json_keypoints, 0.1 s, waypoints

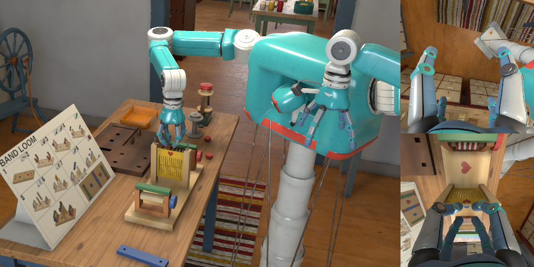R 385 -256 195, 3 4 -100, 22 97 5, 27, tips 0 -20 123, 20 0 123, 0 20 123, -20 0 123. L 349 270 434, 0 0 -100, 0 -100 0, 126, tips 0 73 123, 73 0 123, 0 -73 123, -73 0 123. Base. Camera 1258 755 915, -63 -63 -46, -73 68 6
{"right": {"points": [380.4, -260.8, 314.7, 379.4, -278.7, 193.7, 389.8, -232.8, 196.0], "thumb": [0.0, -20.0, 122.7], "index": [19.9, 0.0, 122.9], "middle": [0.0, 20.4, 123.4], "ring": [-19.8, 0.0, 122.6]}, "left": {"points": [348.4, 270.3, 554.2, 348.7, 197.2, 434.2, 348.7, 343.3, 434.1], "thumb": [0.0, 72.7, 123.1], "index": [72.8, 0.0, 123.1], "middle": [0.0, -72.8, 123.1], "ring": [-72.8, 0.0, 123.1]}, "base": [0.0, 0.0, 0.000]}

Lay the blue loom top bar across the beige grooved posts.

{"right": {"points": [379.7, -260.1, 355.4, 378.9, -278.4, 234.5, 389.0, -232.7, 236.6], "index": [20.5, 0.0, 122.8], "middle": [0.0, 20.3, 122.7], "ring": [-19.9, 0.0, 122.6]}, "left": {"points": [348.6, 270.6, 554.2, 348.7, 197.5, 434.2, 348.6, 343.6, 434.2]}}
